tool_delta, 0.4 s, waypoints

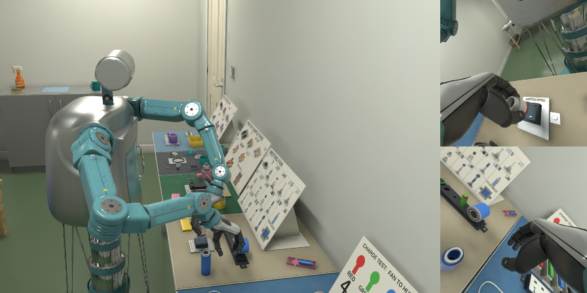R 39 787 1194, 0 100 0, 96 0 26, 28, tips 16 25 124, 24 68 125, 6 68 125. L -55 838 1423, 0 100 -1, 58 1 81, 25, tips 15 -26 124, 24 -67 125, 6 -67 125. Base. Camera 920, 1 34 94, 100 -2 0

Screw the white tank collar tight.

R500500500500500500501t500499500i500500500m500500500 L501502500499501562485t502471489i498514495m499514494
